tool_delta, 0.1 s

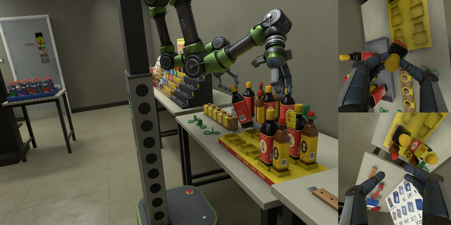R 360 197 766, 16 98 -12, 64 -1 77, 42, tips 0 -30 145, 12 29 147, -12 29 146. L 304 261 1209, 43 85 -32, -90 44 -2, 19, tips 0 17 143, 12 -18 147, -12 -20 147. Base. Camera 536, -3 29 96, 99 10 0

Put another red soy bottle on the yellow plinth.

R500500500500500500501t500500500i500500500m500500500 L546498499482486456485t500470484i500530485m500532484 B500500500
